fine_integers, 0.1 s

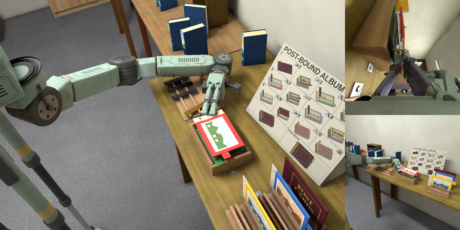R 670 -174 75, -75 -66 0, 0 0 100, 2. Camera 281 -781 817, 28 65 -71, 84 -53 -15
66999,-17351,7484,14681,-6672,-6629,181

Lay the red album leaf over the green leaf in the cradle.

66994,-17357,7154,14691,-6688,-6615,11
